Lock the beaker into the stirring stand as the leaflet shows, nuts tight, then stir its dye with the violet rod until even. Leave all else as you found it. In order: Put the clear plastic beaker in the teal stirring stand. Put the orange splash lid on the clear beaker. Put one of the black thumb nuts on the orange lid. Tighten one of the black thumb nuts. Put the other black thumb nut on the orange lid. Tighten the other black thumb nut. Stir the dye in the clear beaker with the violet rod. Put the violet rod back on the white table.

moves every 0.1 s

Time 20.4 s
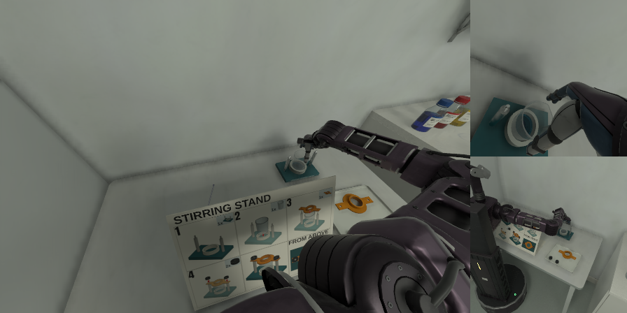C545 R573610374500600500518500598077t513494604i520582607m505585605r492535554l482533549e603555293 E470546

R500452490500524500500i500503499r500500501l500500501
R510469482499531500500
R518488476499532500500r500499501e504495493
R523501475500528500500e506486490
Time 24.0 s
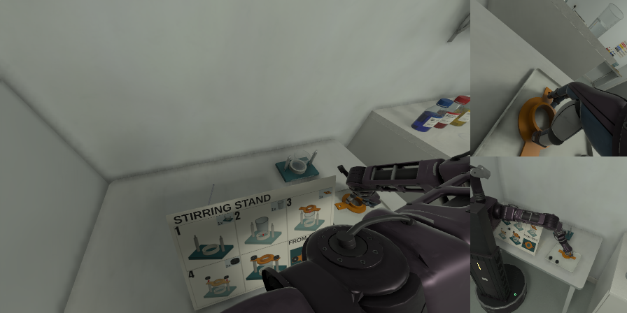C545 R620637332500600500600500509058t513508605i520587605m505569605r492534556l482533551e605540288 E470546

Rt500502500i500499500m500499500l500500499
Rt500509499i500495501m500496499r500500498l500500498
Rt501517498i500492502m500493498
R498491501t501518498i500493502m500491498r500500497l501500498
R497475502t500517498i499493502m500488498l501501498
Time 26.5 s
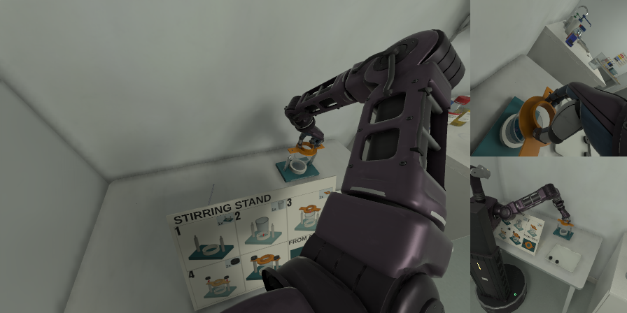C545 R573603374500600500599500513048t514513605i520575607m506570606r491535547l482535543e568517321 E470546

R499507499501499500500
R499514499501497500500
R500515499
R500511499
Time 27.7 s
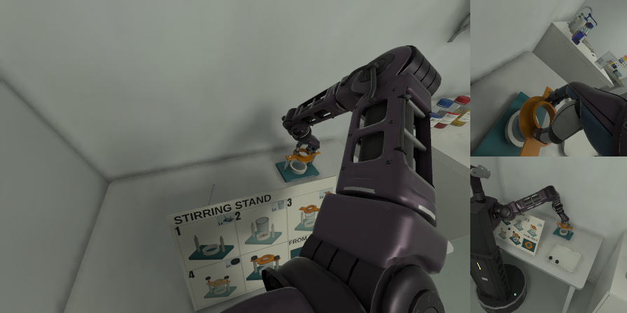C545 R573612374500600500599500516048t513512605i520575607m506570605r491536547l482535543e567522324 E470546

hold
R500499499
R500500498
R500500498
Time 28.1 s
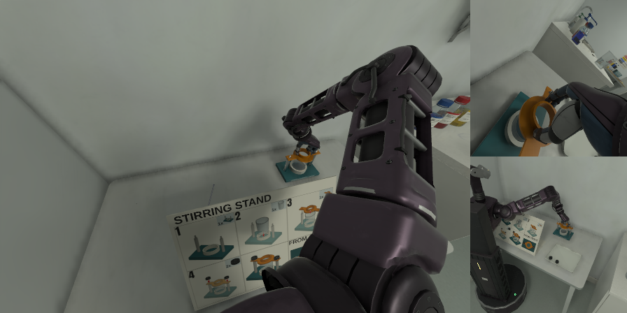C545 R573612374500600500599500517048t513512605i520575607m506570605r491536547l482535543e567522323 E470546

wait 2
Rt499508499m500492499
Rt500501500m500499500
Rt500498500i500502500m500502500
Rt500496500i500504500m500504500
Ri500502500m500504500
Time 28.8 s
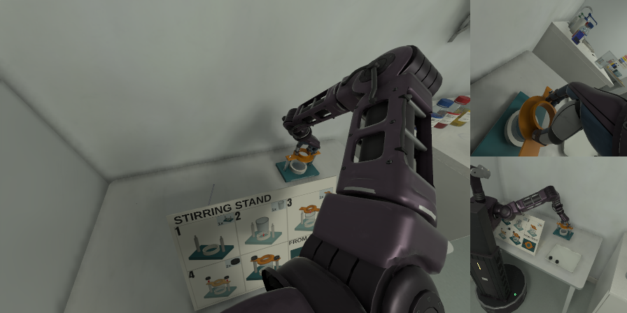C545 R573613374500600500599500516054t513509605i520578607m506573606r491536547l482535543e567522323 E470546

Ri500497500
Rt500493500i500498499m500503500r500500501l500499503
Ri500500499r500497503
R500493497500502500500i500501499r500498505l500499503
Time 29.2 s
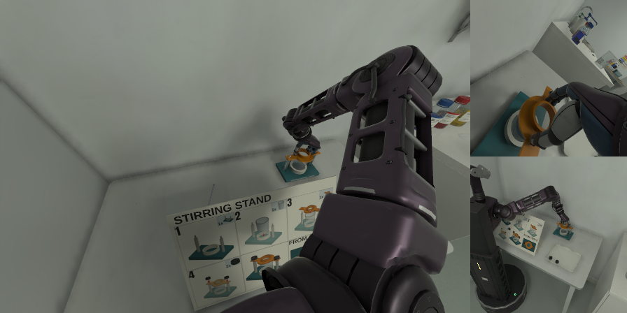C545 R573612374500600500599500516061t513503605i520576607m506577606r492534549l482534545e567522323 E470546

R501481492500507500500i500499499r500500504l500500502
R502472485500516500500i500500499r500500502l500500502
R502472475500526500500r500500502l500500502e496479492
R503477469500532500500e489478494
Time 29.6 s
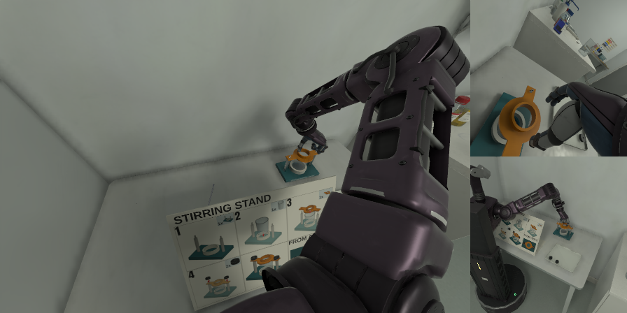C545 R574603367500600500599501490062t513502605i520576606m506577606r492534553l481534548e568516320 E470546

R504481467500535499500i500501500r500500502l501500501e488480495
R506486468499536500500r500500502l501500501e491486496
R507491469499537500500e494490497
R507495471499536500500r500500502l500500501e500496497
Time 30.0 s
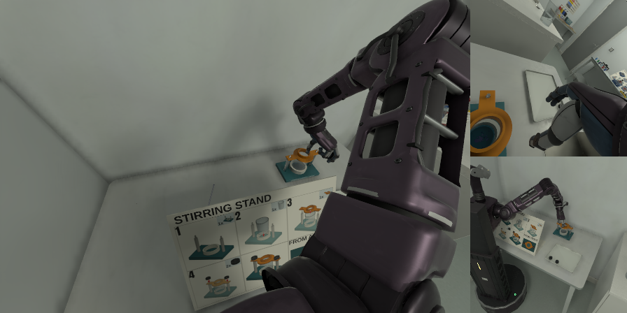C545 R577598354500600501582501443063t513502605i520577606m506577606r492534555l482533549e564509318 E470546

R507498471499536500500r500500501e500497498
R508500472500536500500l500499501e503499497
R509502473500536499500e510501495
R509504472499536500500e517504493
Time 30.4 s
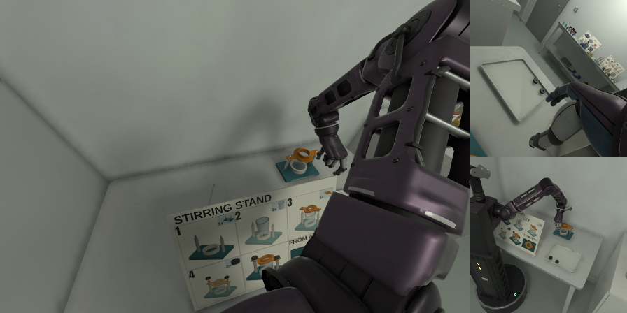C545 R581598343500600501544501410063t513502605i520577606m506577606r492534555l482533550e566508316 E470546

R509505472499535500500e519505492
R509506473500535500500e519504490
R509506474500535500500
R509507474500535500500
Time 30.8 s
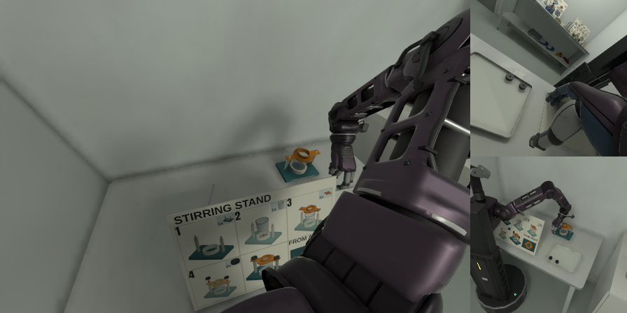C545 R585601333500600501495501400063t513502605i520577606m506577606r492534555l482533550e574509312 E470546

R509508474500535500500
R509509474500535500500
R510510475499535500500
R510511475499535500500
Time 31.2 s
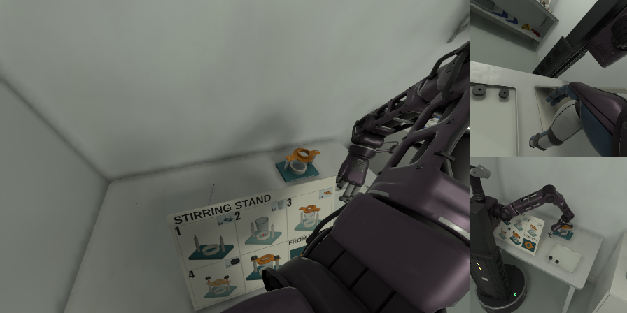C545 R589605323500600500447500415063t513502605i520577606m506577606r492534555l482533550e582510306 E470546

R510512476500535500500
R511513476500535500500
R511514477500534500500e514507487
R511516477500534500500e514508488
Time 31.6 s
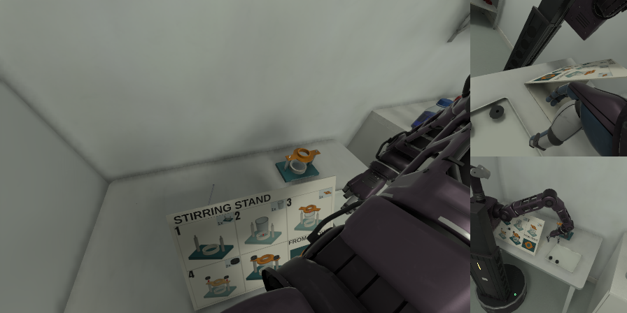C545 R594610313500600500413500451063t513502605i520577606m506577606r492534555l482533550e588512300 E470546

R511517478500535500500e515510487
R512519479500535500500e516512486
R513521479500535500500e516514486
R513522480500534500500e515516487
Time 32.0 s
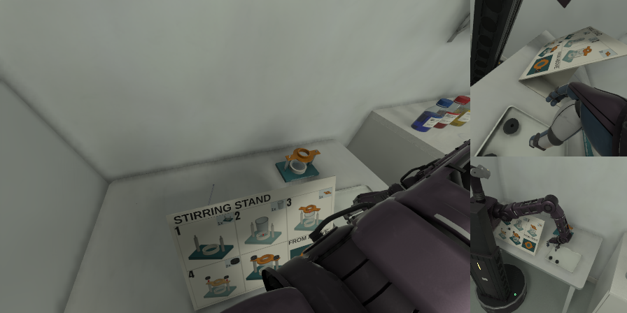C545 R599619305499600500400499499063t513502605i520577606m506577606r492534555l482533550e594516294 E470546

R513524481500534499500
R511521485500528499500
R506511492500515499500
hold
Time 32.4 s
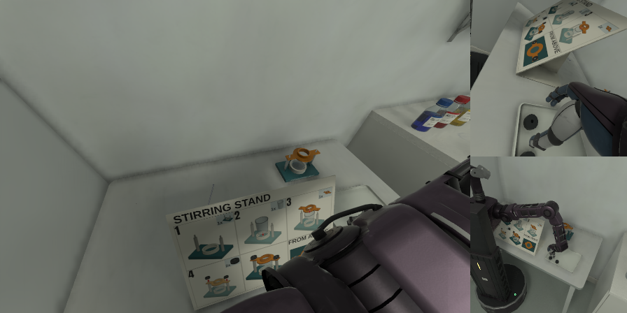C545 R603626300500600500405500531063t513502605i520577606m506577606r492534555l482533550e599522290 E470546

hold
hold
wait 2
R498499501
hold
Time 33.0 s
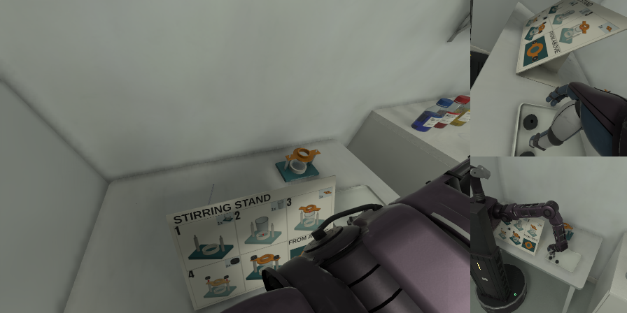C545 R603625300500600500405500530063t513502605i520577606m506577606r492534555l482533550e599522290 E470546

hold
hold
R498504500t499510500i500491500m499495500
R498510500i500490500
R498514500t500503500i500497500m500495500
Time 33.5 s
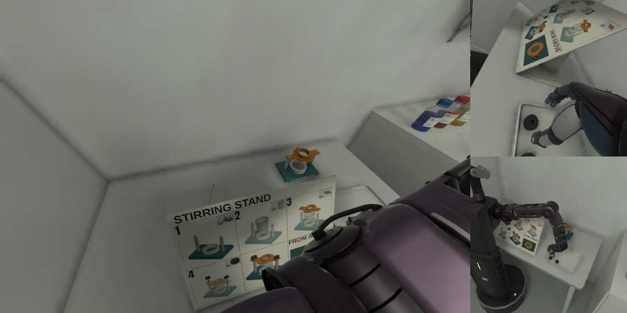C545 R603627300500600500405500530051t512508605i520570606m505573606r492534555l482533550e599523291 E470546

R498515500500501500500t500502500i500497500m500495500
R499514500t500499500i500499500m500499500
R498512499t500505499i500496499m500498499r500500499l500500499
R499510500t500502500i500499500m500497500r500499500l501500500
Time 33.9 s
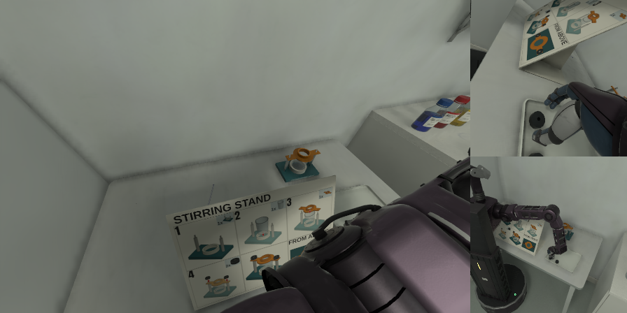C545 R603633300500600500405500531046t513510605i520567605m505570605r492534555l482533550e601528292 E470546

R499508500t500505500i500497500m500495500r500500499
R499506500t500499500i500501500m500498500r500500501
R498505500t500499500
R499504500
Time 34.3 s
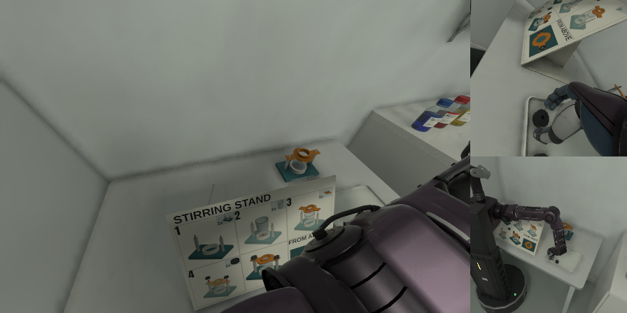C545 R603636300500600500405500531042t513512605i520567605m505567605r492534556l483533550e601531292 E470546

R499504500
R499504500
R499503500
R499502500
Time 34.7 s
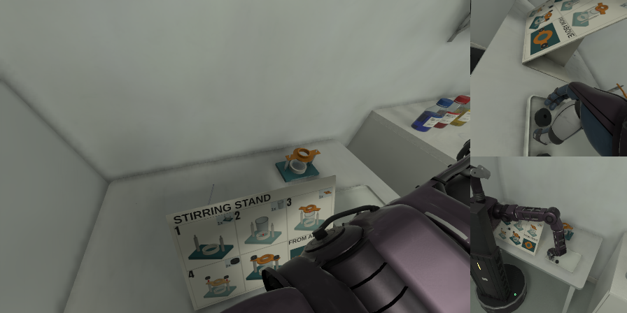C545 R603638300500600500405500531043t512511605i520567605m505567605r492534556l483533550e601533292 E470546

hold
hold
hold
Rt500505500i500495500m500495500
hold
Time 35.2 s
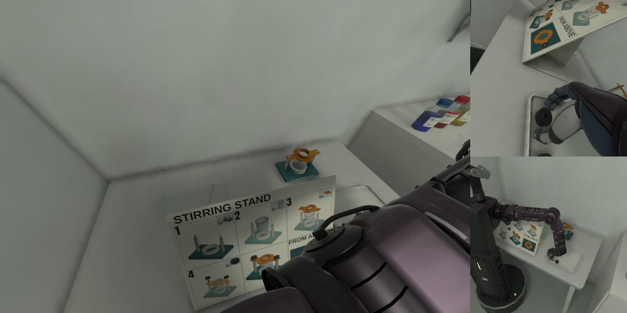C545 R603638300500600500405500531039t513513605i520565605m505565605r492534556l483533550e601533293 E470546

Rt500505500i500495500m500495500
Rt500505500i500495500m500495500
Rt500505500i500495500m500495500
Rt500504500i500495500m500495500
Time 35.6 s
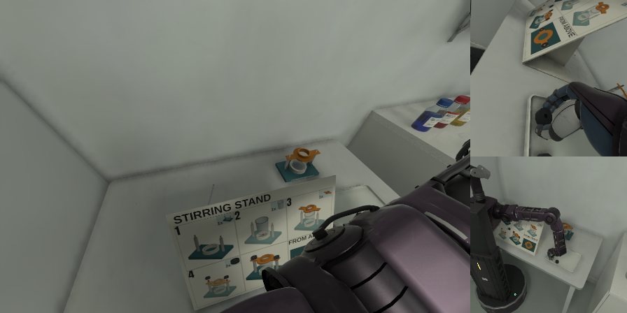C545 R603638300500600500405500531027t513519605i520559605m505558605r492534556l483533550e601533293 E470546

Rt500505500i500495500m500495500
Rt500503500i500495500m500495500
Ri500499500m500499500
Rt501508498i500498499m500498499r500500499l500500499
Rt501513497i499496499m500497498r500500497l500500498
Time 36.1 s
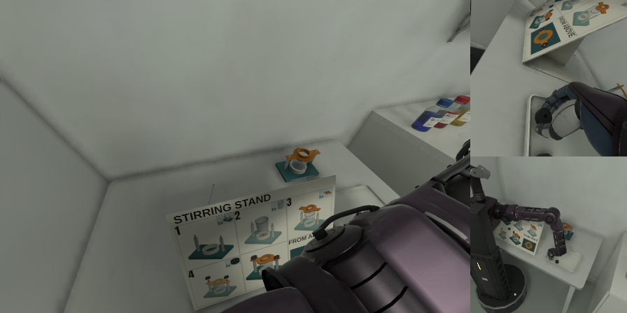C545 R603638300500600500405500531023t513521605i520557605m505556605r492534555l482533550e601533293 E470546

Rt501513496i499494498m500495497
R499491502t501513497i499492498m500493498l501500498
R498476506500502500500r500500498l501500498
R498462515500505500500r500500498
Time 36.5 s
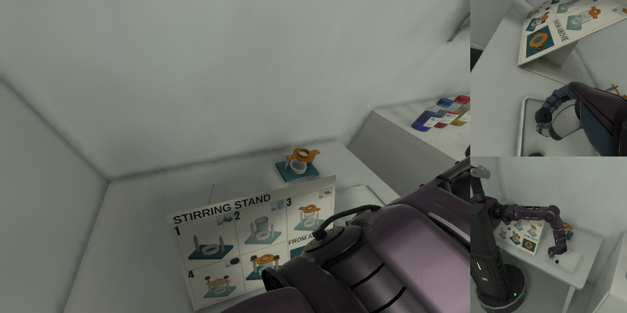C545 R602632301500600500405500533022t513522605i520557605m505555605r492533552l483533547e601529292 E470546

R497455528500508500500r500500498l500500498
R497455539500511500500
R495459547500514500500r500500498l500500498
R493466552500516501500
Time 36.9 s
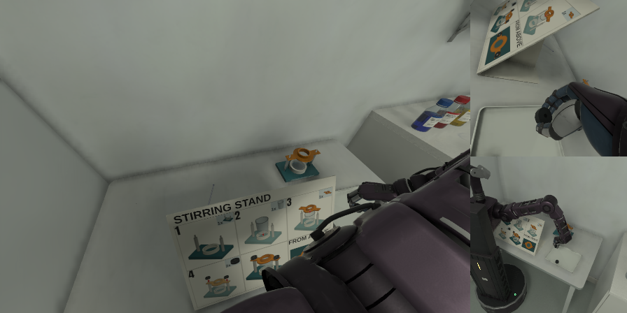C545 R601615318501600500412501548022t513521605i520556605m505555605r492533550l482533545e595515291 E470546

R492472555501517501500
R491478557501517500500r500501498l500501499
R490482559501518500500
R489486560501519500500
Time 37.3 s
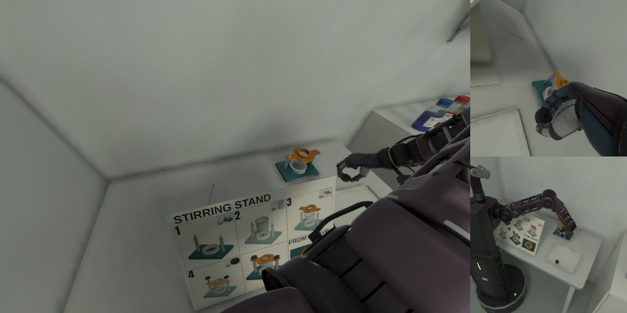C545 R597606341500600500427500568022t513521605i520556605m505555605r492534548l482534544e590511295 E470546

R489488560501519500500
R488489561501519500500
R486491560501519500500r499501499l500501499
R486494558501519500500
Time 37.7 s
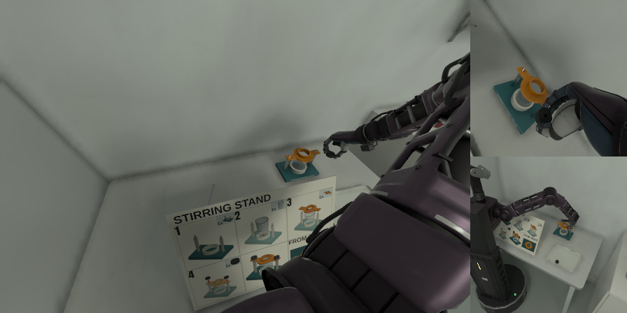C545 R592602366499600499447500585022t513521605i520556605m505555605r492535548l482534543e584512304 E470546

R486497553501518499500e478510530
R489499538501513499500
R494499518
R499499504501502500500
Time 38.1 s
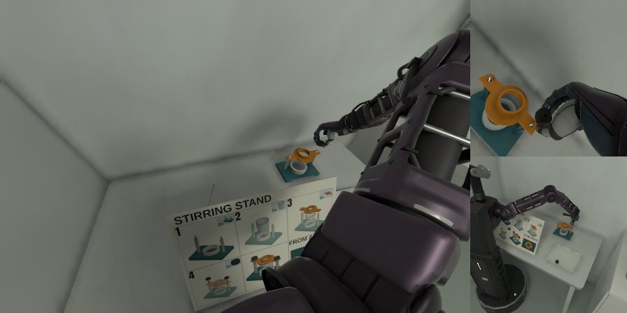C545 R589602379500600499460501592022t513521605i520556605m505555605r491535547l482535543e577515313 E470546

hold
hold
hold
hold
R500500498
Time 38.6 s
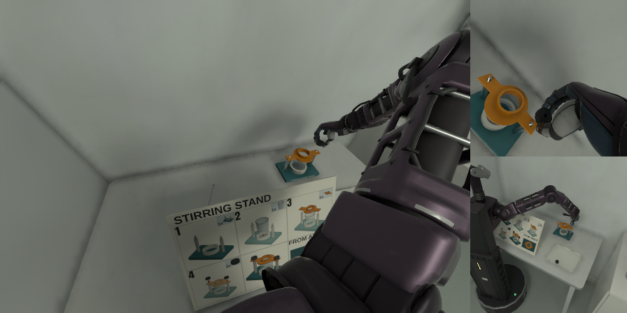C545 R589602379500600500460500592022t513521605i520556605m505555605r491535547l482535543e577515313 E470546

hold
R500499498
R500499499
hold
hold
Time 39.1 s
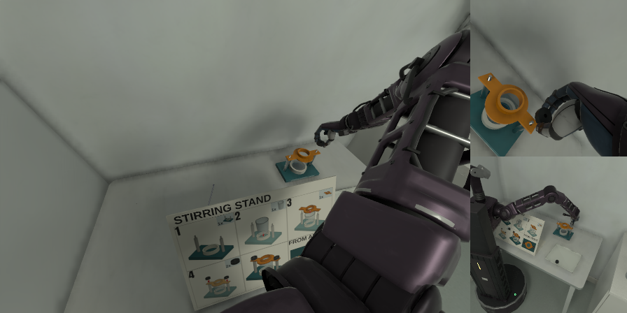C545 R589602379500600500460500592022t513521605i520556605m505555605r491535547l482535543e577515313 E470546

R500510499
R500519500
R501520500
R500513500
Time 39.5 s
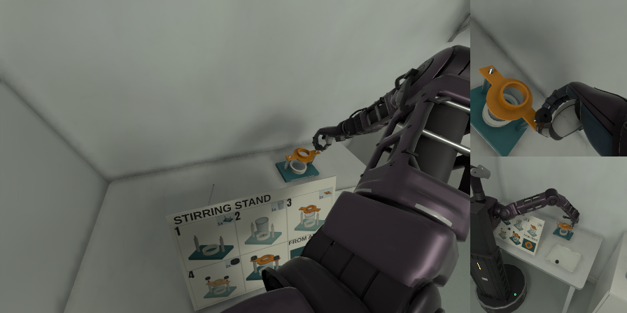C545 R589608379500600500460500592022t513521605i520556605m505555605r491535547l482535543e579519314 E470546

R499508499
R498506499
R499503499
hold
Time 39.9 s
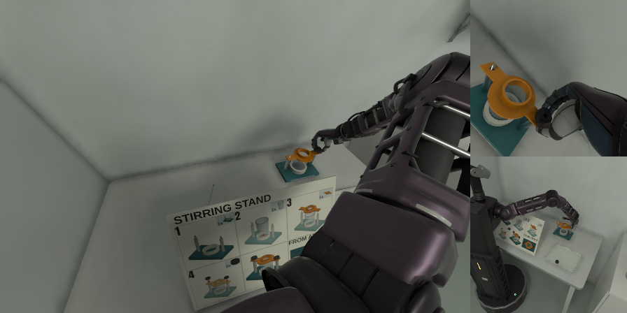C545 R589611379500600500460500592022t513521605i520556605m505555605r491535547l482535543e580522314 E470546

hold
hold
R499501499
R499503499500503500500
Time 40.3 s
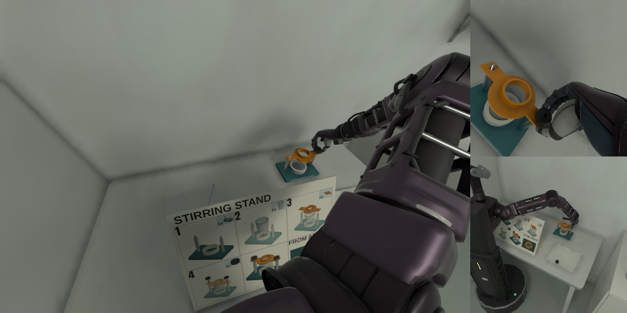C545 R589611379500600500461500592022t513521605i520556605m505555605r491535547l482535543e580522314 E470546

R500502499500517500500
R500500500500533500500
R500500499500543500500
R500500499500541500500
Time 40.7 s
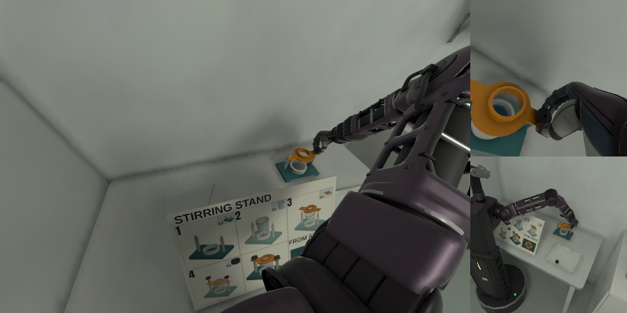C545 R590611379500600500506500600022t513521605i520556605m505555605r491535547l482535543e582519312 E470546

R499500499500526500500
R499500499500511499500
hold
hold
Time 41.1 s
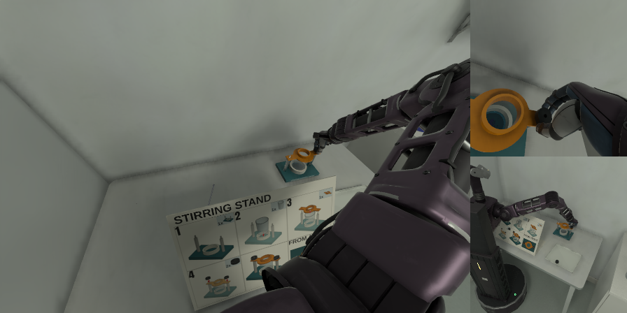C545 R589611379500600500522500598022t513521605i520556605m505555605r491535547l482535543e585519309 E470546

hold
Rt501507499i499497500m500497499r500501500
Rt501500500i500499500m500499500r500500499
Rt500498500i500502500m500502500r500499500
Rt500496500i500504500m500504500r500499500
Rt500491500i500511500m500512500r500500501l500500501
Rt500490500i500511500m500513500r500499503l501498502
R499499499t500493500m500509500r500499506l500499504
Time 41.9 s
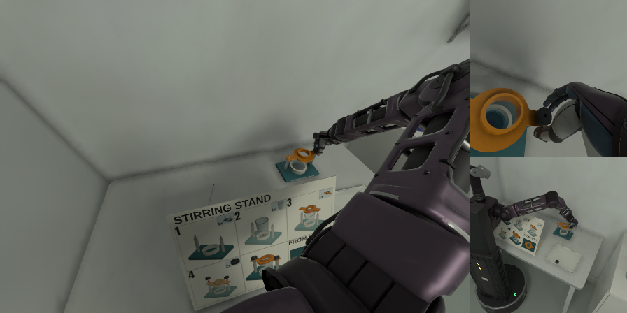C545 R589611379500600500522500598041t513512605i520566606m505566606r491534548l482534544e585520309 E470546

Ri500503500l500499503
Rt500500499
Rr500500502l500500501
R500500502r500500502l500500501
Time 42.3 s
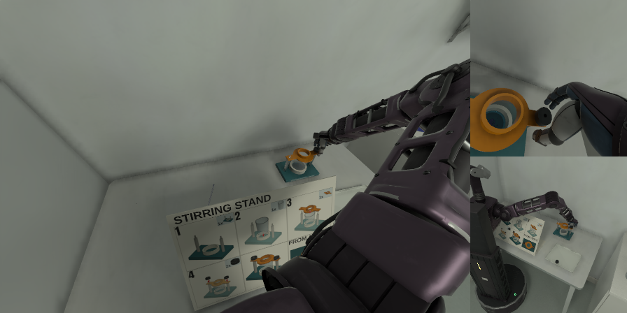C545 R589611379500600500522500598046t513510604i520569606m505569605r492533554l482533547e585520309 E470546

R501500508
R497500512l501500501
R489500514l501500501
R489499516l500500501
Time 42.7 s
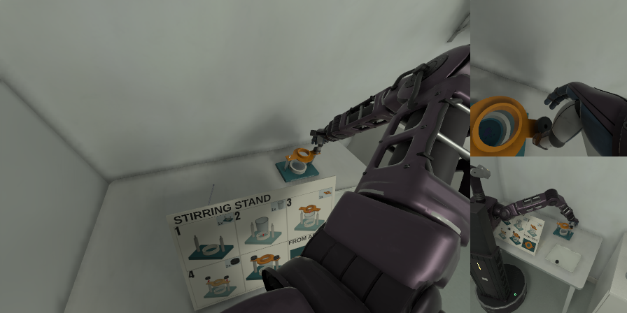C545 R587612384500600500521500598051t510505604i520569606m505569605r492533555l482533548e580520314 E470546

R495499519t503505501l500500502
R504499521t502508501
R514500518t499511501
R520500507t496512500
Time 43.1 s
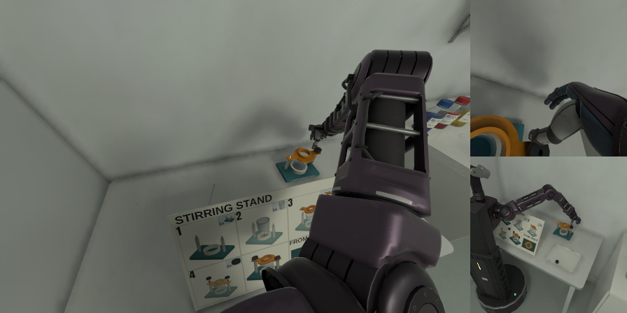C545 R591612391500600500522500598046t517510605i520569606m505569605r492533555l482533550e565521324 E470546

R522499491t494508500e514503494
R515498480t496502500
R504498476t497498500
R492499480t500495500
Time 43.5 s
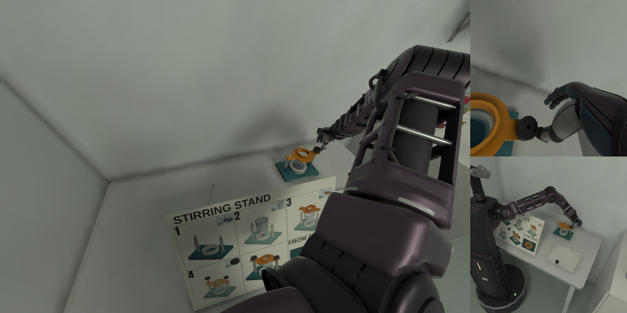C545 R595611384500600500522500598042t511514605i520569606m505569605r492533555l482533550e572520319 E470546

R483500486
R479501496t503495500
R478500505
R484500513t507499500e484501514
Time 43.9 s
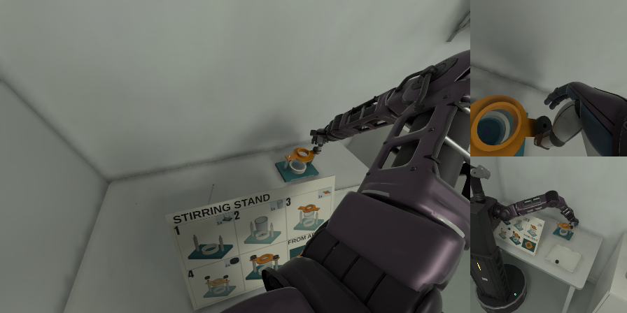C545 R587612384500600500521500598051t509505604i520569606m505569605r492533555l482533550e581521313 E470546

R492499521t508503500e483506518
R504499522t506506500e501517508
R515500518t502509500
R521501504t499507500
